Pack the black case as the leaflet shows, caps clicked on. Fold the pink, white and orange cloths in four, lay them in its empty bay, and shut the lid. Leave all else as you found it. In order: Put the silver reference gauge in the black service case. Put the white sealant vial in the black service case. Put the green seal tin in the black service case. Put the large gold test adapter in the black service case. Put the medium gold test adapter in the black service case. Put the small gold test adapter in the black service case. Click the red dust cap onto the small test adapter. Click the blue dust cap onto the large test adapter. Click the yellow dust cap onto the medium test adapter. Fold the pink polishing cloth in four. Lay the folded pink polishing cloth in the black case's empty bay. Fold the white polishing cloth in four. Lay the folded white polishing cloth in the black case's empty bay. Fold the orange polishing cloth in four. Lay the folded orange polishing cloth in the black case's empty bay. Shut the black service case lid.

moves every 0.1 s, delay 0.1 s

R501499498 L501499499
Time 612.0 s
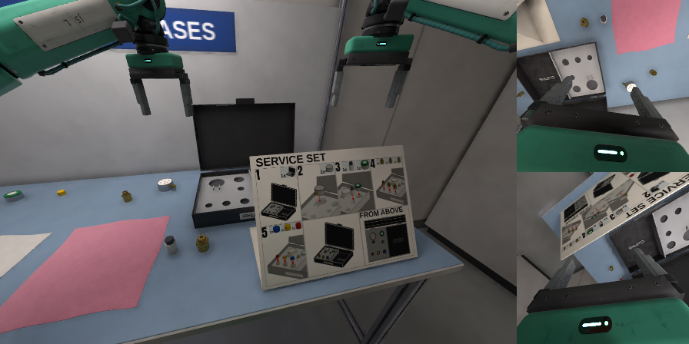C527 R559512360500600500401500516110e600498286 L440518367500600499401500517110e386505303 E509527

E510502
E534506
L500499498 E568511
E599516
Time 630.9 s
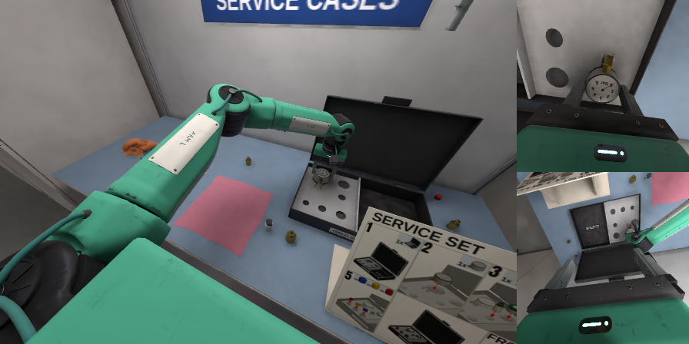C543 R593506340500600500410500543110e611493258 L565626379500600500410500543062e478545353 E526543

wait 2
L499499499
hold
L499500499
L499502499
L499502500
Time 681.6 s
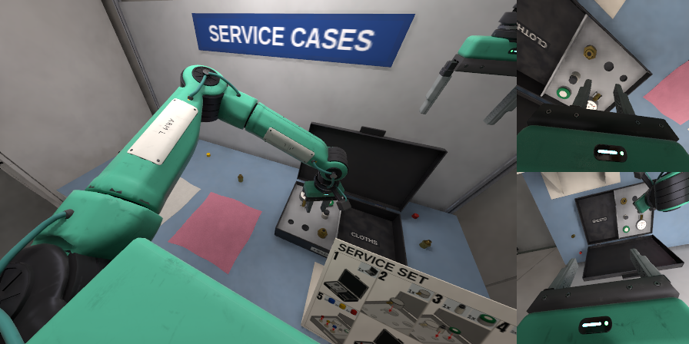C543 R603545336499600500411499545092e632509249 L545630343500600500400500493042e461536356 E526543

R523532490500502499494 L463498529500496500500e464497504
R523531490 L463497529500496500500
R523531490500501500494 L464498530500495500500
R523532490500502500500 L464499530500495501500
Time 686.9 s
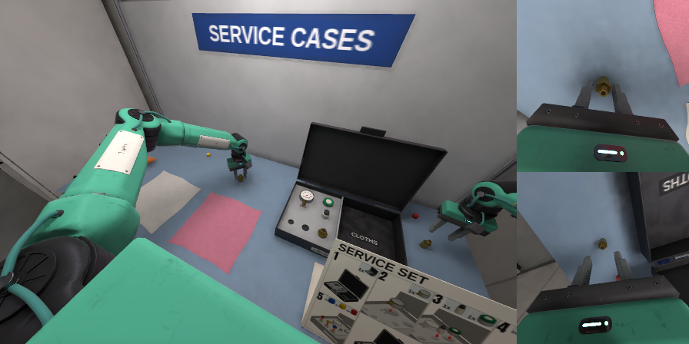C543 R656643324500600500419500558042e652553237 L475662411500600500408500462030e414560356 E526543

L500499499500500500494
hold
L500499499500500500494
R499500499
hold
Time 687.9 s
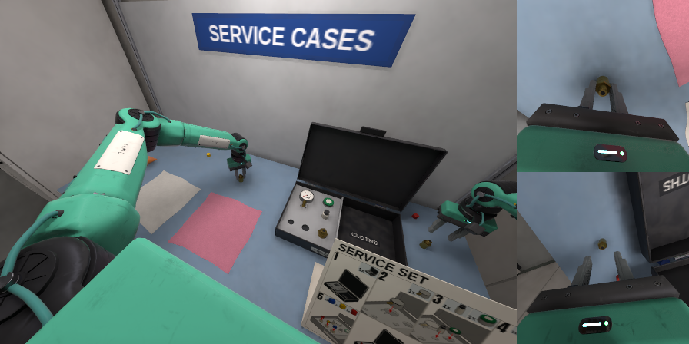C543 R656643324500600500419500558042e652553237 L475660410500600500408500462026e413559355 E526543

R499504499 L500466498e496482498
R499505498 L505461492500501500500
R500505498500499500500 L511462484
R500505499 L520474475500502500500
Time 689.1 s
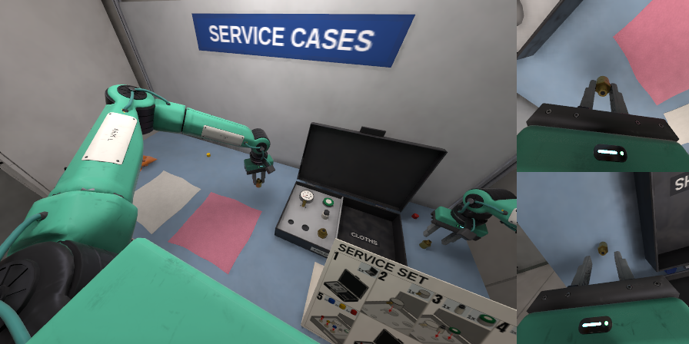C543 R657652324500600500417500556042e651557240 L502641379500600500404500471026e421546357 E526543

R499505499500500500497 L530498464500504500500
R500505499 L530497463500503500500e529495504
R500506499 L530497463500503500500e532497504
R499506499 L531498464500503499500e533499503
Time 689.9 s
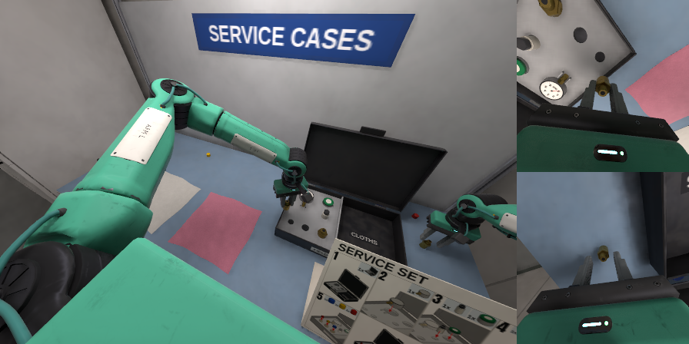C543 R657658324500600500417500556039e651560241 L530640348499600500402500481026e449544359 E526543

R498505499 L534502472500503499500e540504496
R499504500 L526510478
R499504500 L516518486500501500500
R498502500 L506518493
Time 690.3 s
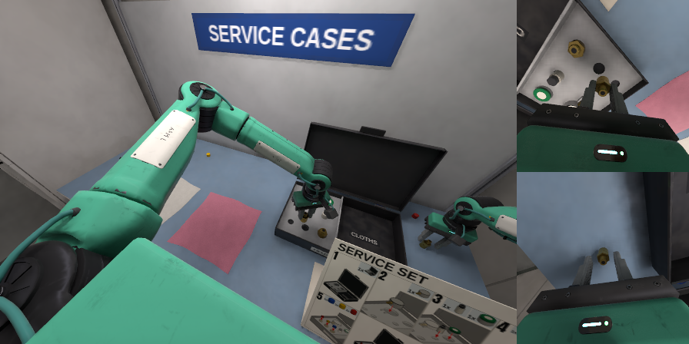C543 R656660325500600500417500556039e650562242 L543643338500600500401500484026e463547358 E526543

R498500500 L500512498
L498505499
hold
L499499500
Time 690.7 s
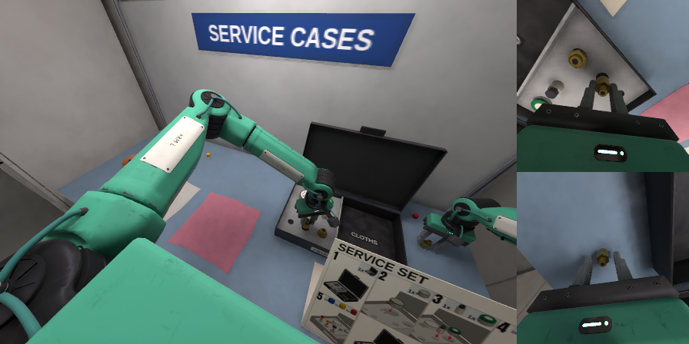C543 R656661324500600500417500556039e650562242 L545648337500600500401500485026e465550358 E526543

L499499500
R499499499
hold
hold
L498499500
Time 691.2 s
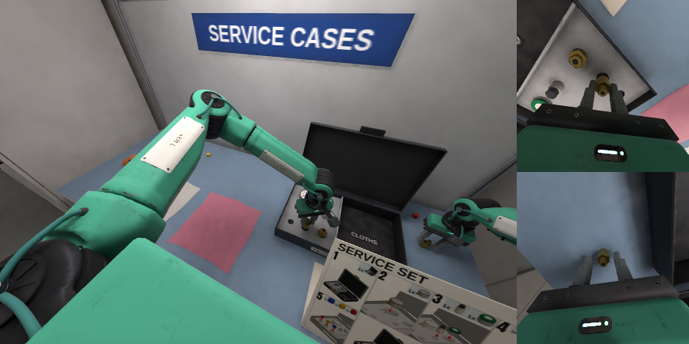C543 R656661324500600500417500556039e650562242 L544648337500600500401500485026e464550358 E526543

hold
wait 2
R499498499500500500494
hold
R498498500500500499494
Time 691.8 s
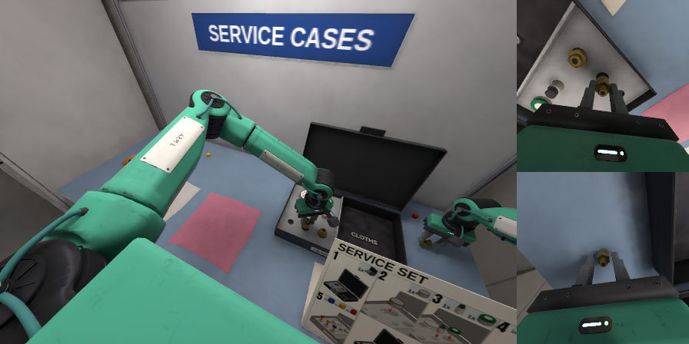C543 R657661324500600500417500556033e650562242 L544648337500600500401500485026e464550358 E526543

R498499500
R499499500500500500494
R499499499
R499498499500500500494
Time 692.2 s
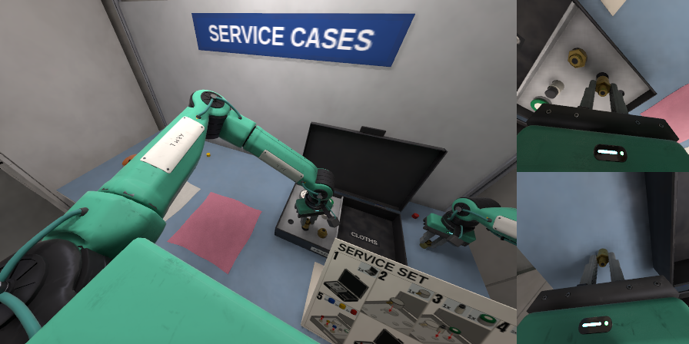C543 R656661324500600500417500556022e650562242 L544648337500600500401500485026e464550358 E526543

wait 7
R498498499
hold
hold
hold
L498501500
L499503500
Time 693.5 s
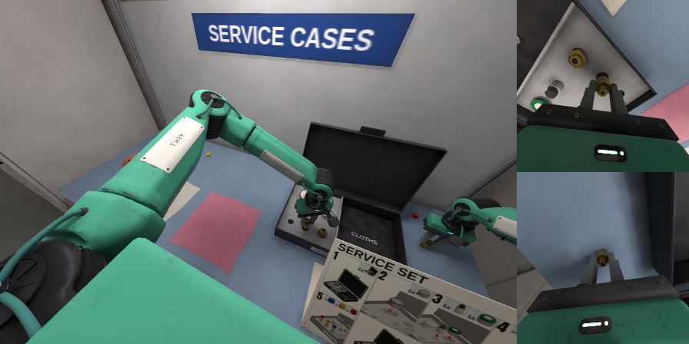C543 R656661324500600500417500556021e650562242 L544648337500600500401500485026e464550358 E526543

L499504499
L499503499
L499503499
L498504499
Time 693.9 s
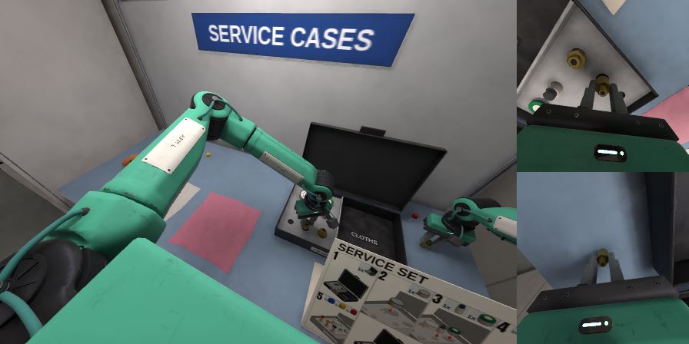C543 R656661324500600500417500556021e650562242 L544650337500600500401500485026e465551358 E526543

L498504500
L499504500
L499504500
L498497500
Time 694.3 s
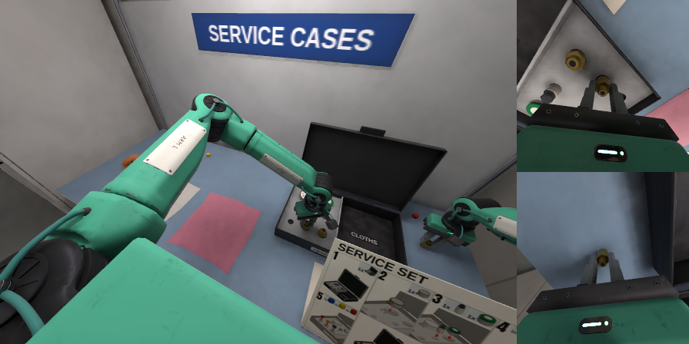C543 R656661324500600500417500556021e650562242 L544653337500600500401500485026e465553358 E526543

hold
hold
L499499499
hold
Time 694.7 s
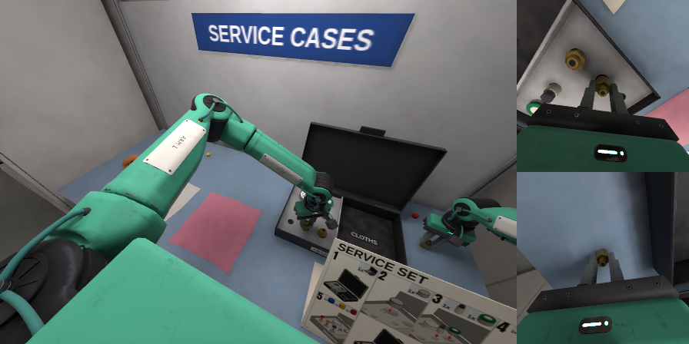C543 R656661324500600500417500556021e650562242 L544652337500600500401500485026e465552358 E526543

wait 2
L499499499
hold
L500499499
hold
L499501499
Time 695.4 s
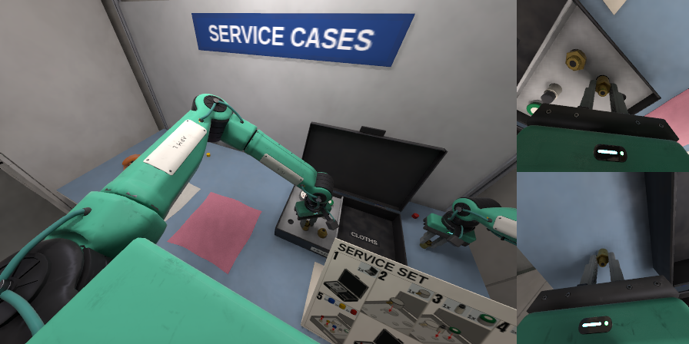C543 R656661324500600500417500556021e650562242 L545652337500600500401500485026e465552358 E526543

L498503499
L498504500
L499504500
L499503499
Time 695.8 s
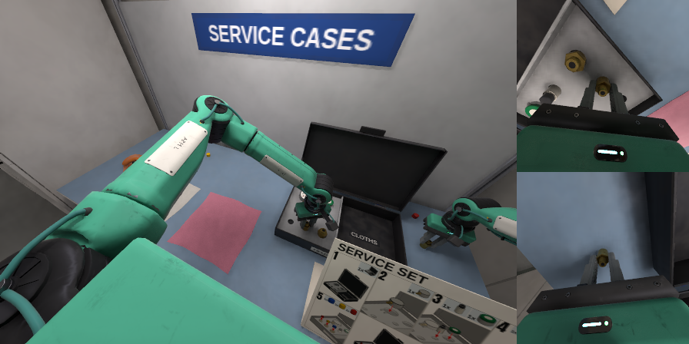C543 R656661324500600500417500556021e650562242 L545654337500600500401500484026e466554358 E526543

L498503499
L498504499
L499504499
L499499499
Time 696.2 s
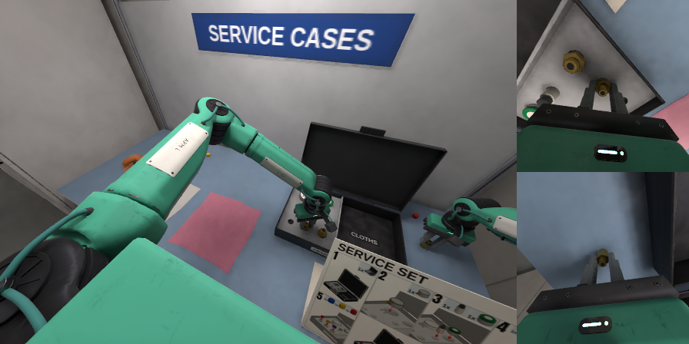C543 R656661324500600500417500556021e650562242 L545655337500600500401500485026e466554358 E526543

hold
hold
hold
hold
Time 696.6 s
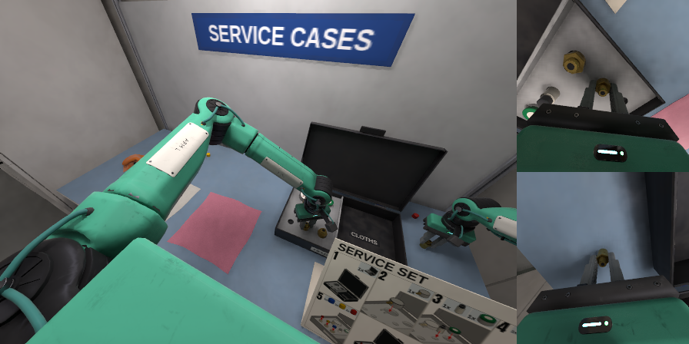C543 R656661324500600500417500556021e650562242 L545655337500600500401500485026e466554358 E526543

hold
L498499499500500500514
L498499499500500500511
hold
hold
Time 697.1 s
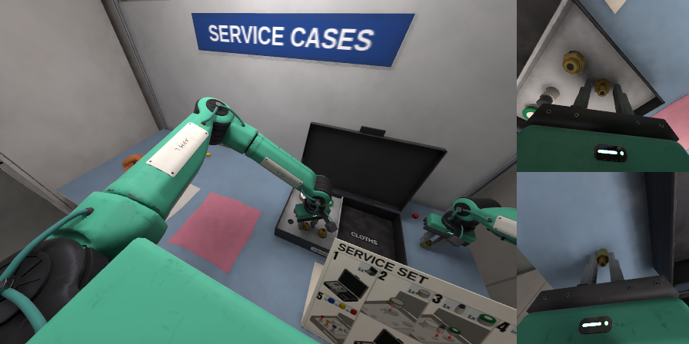C543 R656661324500600500417500556021e650562242 L545655337500600500401500485037e466554358 E526543

hold
hold
R499493499 L499496500
R499487499 L499491500
R498476500 L499484499
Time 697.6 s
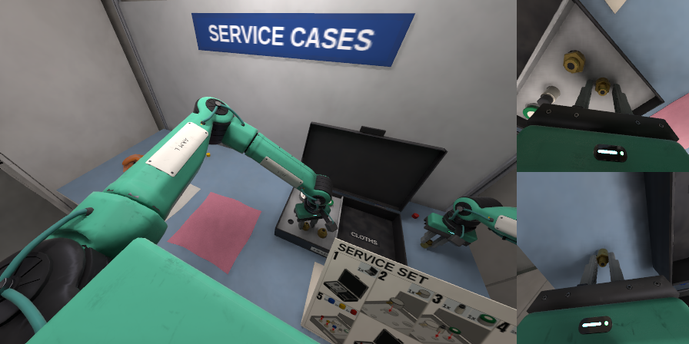C543 R656659324500600500417500556021e650561241 L545654337500600500401500485037e465553358 E526543

R497467499 L499478499
R495458500 L498472501
R489457501 L496470501
R477464505500502500500 L492470504500501499500
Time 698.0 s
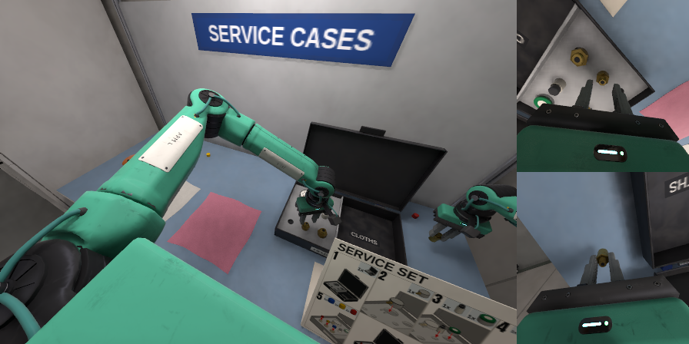C543 R654643325500600500417500556021e652554237 L544642337500600500401500485037e462547358 E526543

R465475508500504500500e496487509 L485474507
R457486510499504500500e493489517 L479480511500502500500
R454494510500504500500e492494520 L475486514500503500500e474491502
R453498510500504500500e492497520 L473490514499504500500e474493501
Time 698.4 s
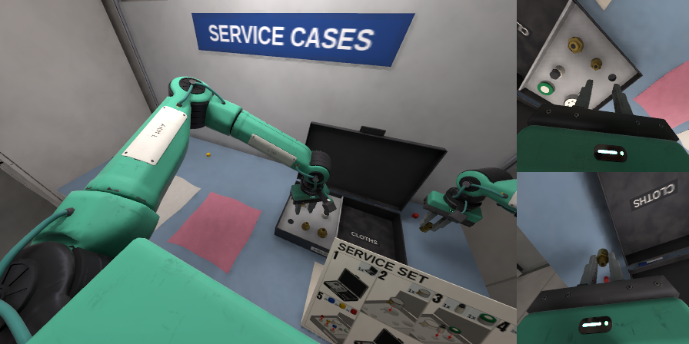C543 R640636328500600499420501561021e650549240 L538634341501600500401501487037e455542359 E526543

R453499510500503500500e491499522 L473491514500503500500
R453499510500503500500e490498522 L472493514500503501500
R453498510501504500500e488497525 L472493515500503501500
R453498510501504500500 L472493515500503500500
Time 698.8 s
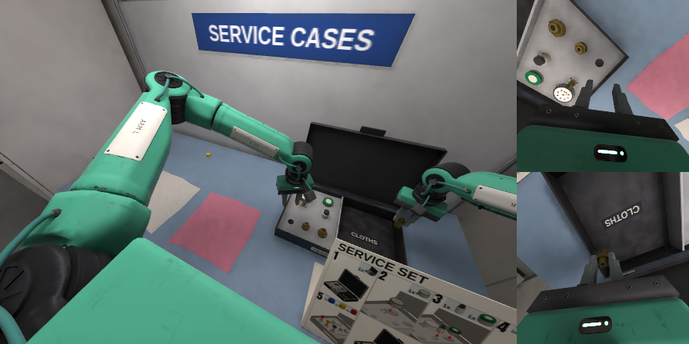C543 R617636333501600500425501566021e646547251 L525630348500600500400500493037e439539358 E526543

R453498510500504500500 L472493514500503500500
R454498510500504500500 L472493514500503500500
R454498510500504501500 L472493514500503500500
R454499510500504501500e481499528 L473493514500503500500
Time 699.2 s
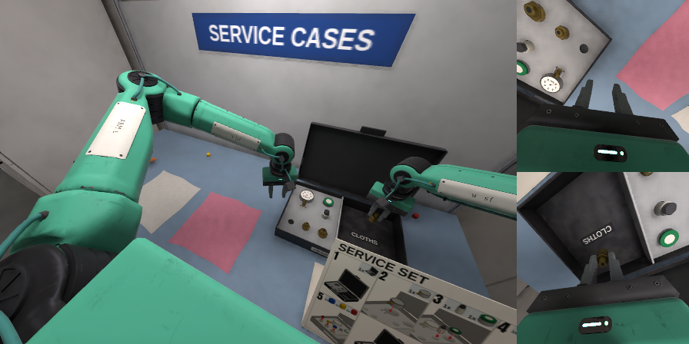C543 R597636338500600499429501570021e639546262 L513628355501600500400501498037e425539356 E526543

R454499510501504500500 L473492514500503500503
R454499509501504500500 L473493514500503501500
R454500507500504500500 L472493514500503501500
R454501505500503500500 L473493514500503500500e477500492
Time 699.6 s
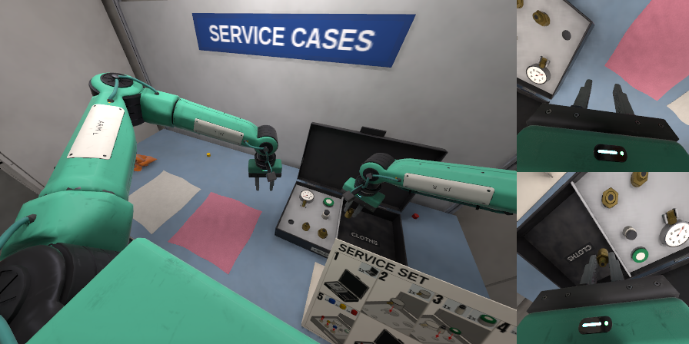C543 R577636342500600500433500575021e630546274 L501625362500600499400500502040e413539353 E526543

R454502503500503500500 L473493514501503500500e477499491
R453502501501503500500e474501524 L473492513501503500500e478501491
R453502500501503501500e473501523 L474492513500503500500e478501491
R454502500500503501500 L474493514500503500500
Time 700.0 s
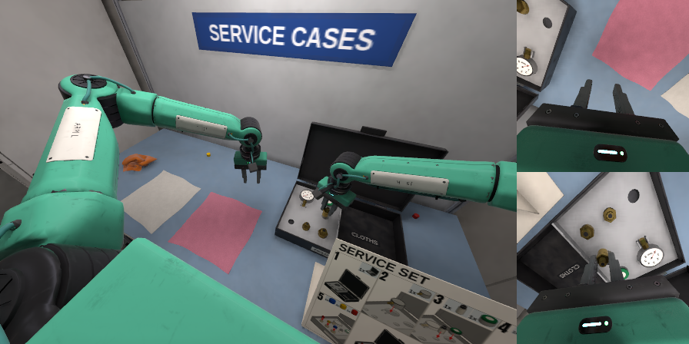C543 R556637343500600500437500578021e619546284 L489622368501600500400501507040e402539348 E526543

R454503500500503500500 L473493514500503501500
R454504500501503500500 L473492514500503501500
R457507499501503500500 L475492514500503500500
R471516499 L477493512500502500500
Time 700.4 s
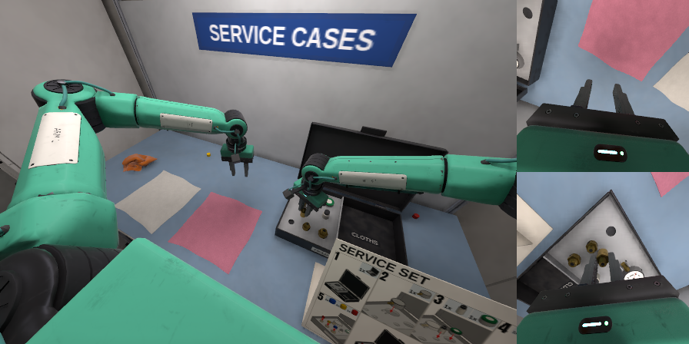C543 R538639343500600500440500580021e609548291 L479619374501600499401501511040e394540345 E526543

R485525499 L480494510501502501500
R495522498500500501500 L487496506501502501500
R500514498 L493497503
R501505499 L497497501
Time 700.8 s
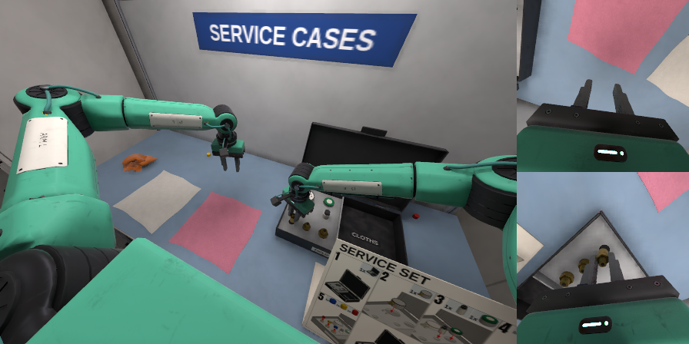C543 R532648343500600500441500581021e602554296 L471618378501600500401501514040e388541341 E526543

L499498499500500500500
hold
hold
hold
R501499498
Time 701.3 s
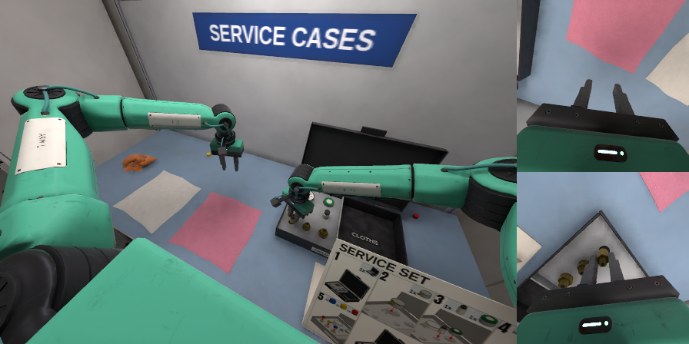C543 R532649343500600500441500581021e602555296 L471617379501600500401501514040e388542340 E526543

R502499498 L502499498
R503500498 L503499498
R502500498
L501498498
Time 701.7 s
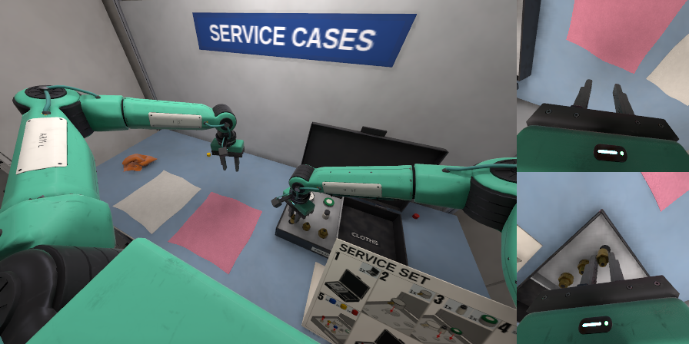C543 R533650343500600500441500581021e603555296 L471617379501600500401501514040e388542341 E526543

hold
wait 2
R499500500
R498501501
R498501501
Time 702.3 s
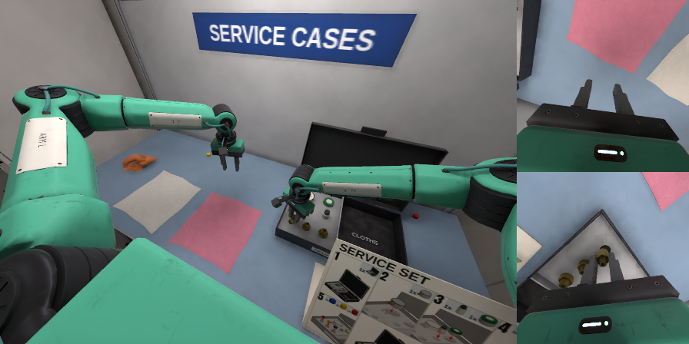C543 R532650343500600500441500581021e602556296 L471617379501600500401501514040e388542341 E526543

R499501500
R500502499 L501499498
R500502499e496500502
R500502499
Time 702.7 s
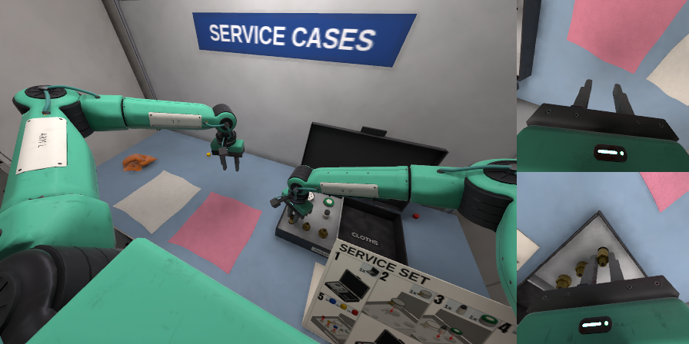C543 R532651344500600500441500581021e601556296 L472617379501600500401501514040e388542341 E526543

R501502499
R501503498
R501503498
R500503499
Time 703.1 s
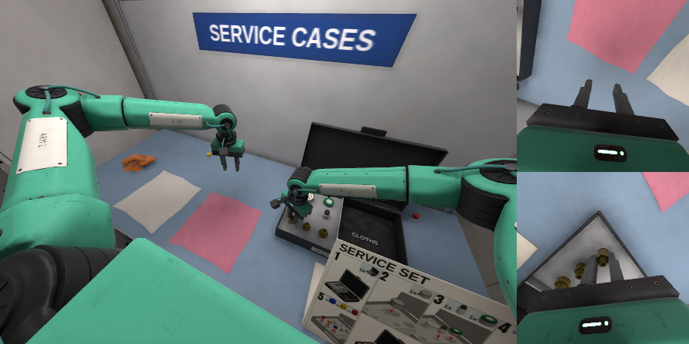C543 R532653344500600500441500581021e601556297 L472617379501600500401501514040e388542341 E526543

R500503499
R500503499
R500503498
R501503498
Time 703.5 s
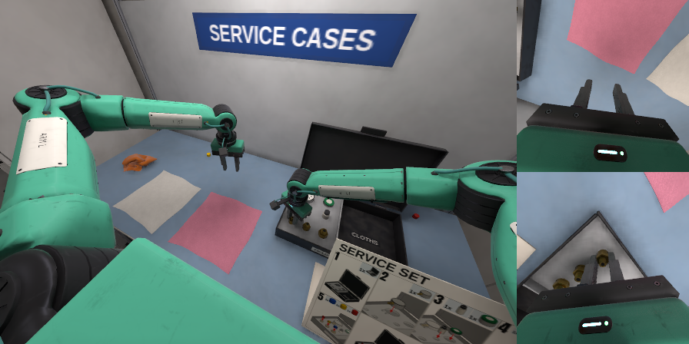C543 R531655344500600500441500581021e600558297 L472617379501600500401501514040e388542341 E526543

R501503498
R501503499
R501499499
hold
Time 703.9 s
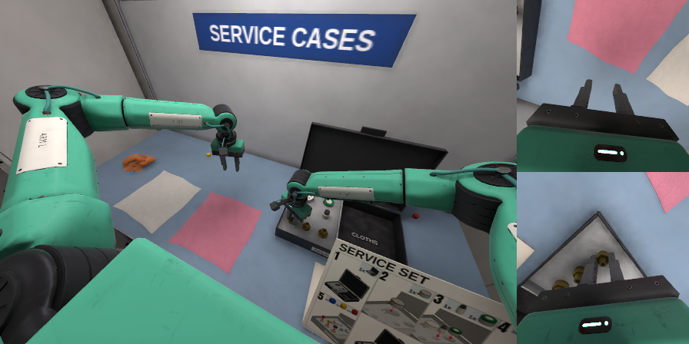C543 R532655344500600500441500581021e600558297 L472617379501600500401501514040e388542341 E526543

hold
R500499498
hold
hold
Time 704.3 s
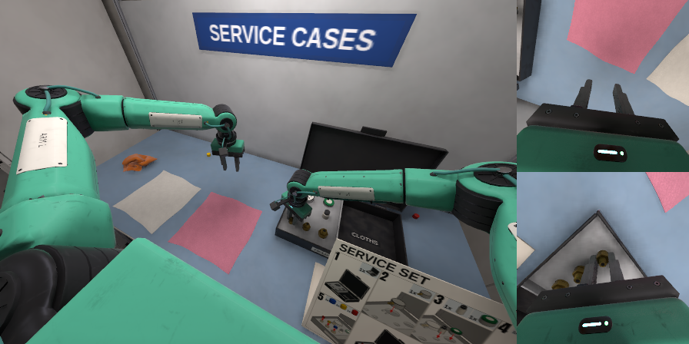C543 R532655344500600500441500581021e600558297 L472617379501600500401501514040e388542341 E526543

R500499499500500500514
R500499499500500500511
hold
hold
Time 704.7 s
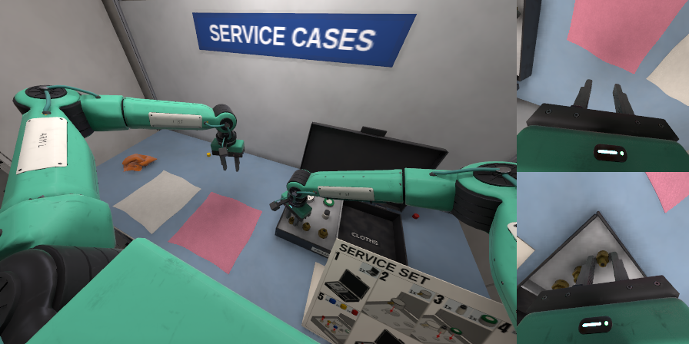C543 R531655344500600500441500581032e600558297 L472617379501600500401501514040e388542341 E526543

hold
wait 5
R500494499
R500488499
R501478499
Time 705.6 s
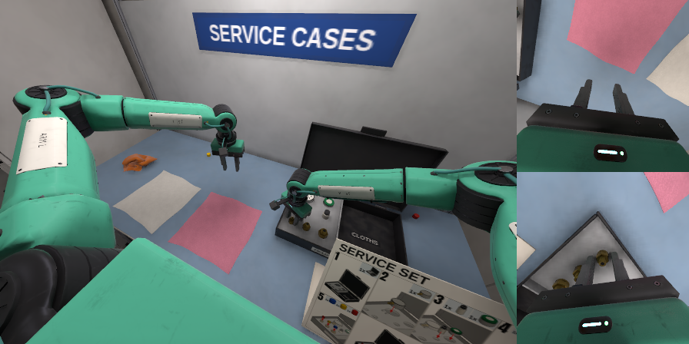C543 R531653344500600500441500581032e601557297 L472617379501600500401501514040e388542341 E526543

R502468499
R508462498
R516462496
R529471495
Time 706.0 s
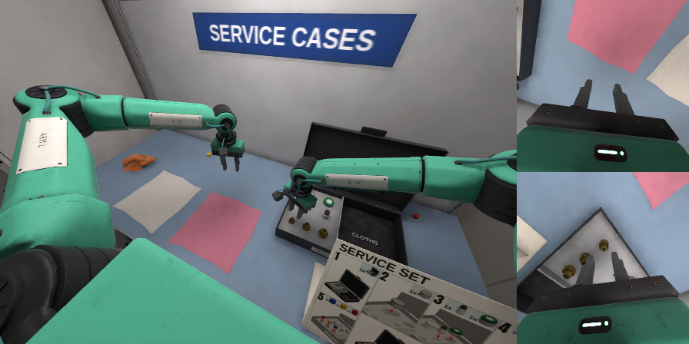C543 R535638344500600500441500581032e606548293 L472617379501600500401501514040e388542341 E526543

R539483495
R544491495e528493480
R546493494
R545494494
